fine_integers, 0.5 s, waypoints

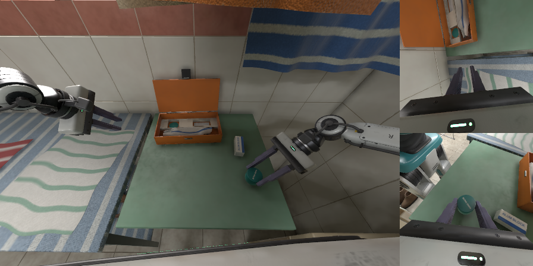R 336 -223 55, -16 67 -73, 97 23 -1, 55. L 529 280 162, 49 -19 -85, -87 2 -50, 24. Base. Head -4 49. Camera 148 -6 519, 66 -5 -75, -8 -100 0
33638,-22254,5549,-15431,-19423,-6035,5496,52915,28032,16190,-19144,20612,-7100,2438,0,0,0,-767,8517

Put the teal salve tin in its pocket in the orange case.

45999,-10001,8965,-22154,-15646,-6633,5127,52936,28044,16167,-19147,20614,-7100,2438,-18,1,0,-771,8515
